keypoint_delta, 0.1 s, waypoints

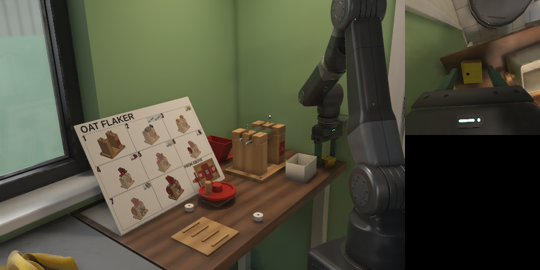R 410 476 1195, 0 100 0, -81 0 -58, 73. Base. Camera 503, -1 30 95, 100 5 0

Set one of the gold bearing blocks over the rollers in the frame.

R501501500442499461554499541 B501500500
